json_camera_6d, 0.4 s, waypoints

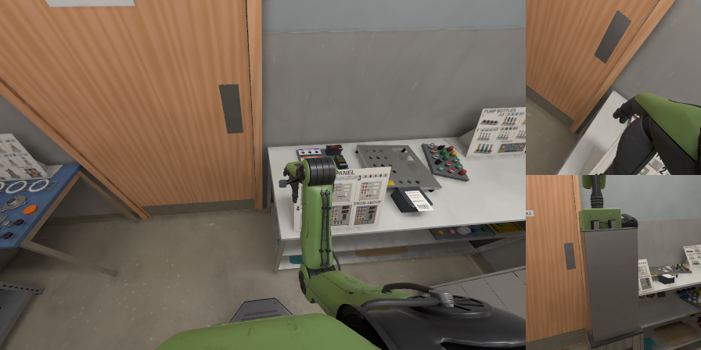R 101 39 631, 0 64 77, -13 -76 64, 96, tips 15 -12 123, 23 106 124, 6 106 125, -10 40 66. Base. Camera 820, 0 -65 -76
{"arm": {"position": [0.101, 0.039, 0.631], "rotation": [-0.991, 0.102, -0.086, -0.133, -0.759, 0.637], "gripper": 0.096, "thumb": [0.015, -0.012, 0.123], "index": [0.023, 0.106, 0.124], "middle": [0.006, 0.106, 0.125], "ring": [-0.010, 0.040, 0.066]}, "base": [0.000, 0.000, 0.000]}

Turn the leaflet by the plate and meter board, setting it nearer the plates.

{"arm": {"position": [0.100, 0.039, 0.631], "rotation": [-0.991, 0.102, -0.088, -0.135, -0.759, 0.637], "gripper": 0.096, "thumb": [0.015, -0.012, 0.123], "index": [0.023, 0.106, 0.124], "middle": [0.006, 0.106, 0.125], "ring": [-0.010, 0.040, 0.066]}, "base": [0.000, 0.000, -0.074]}
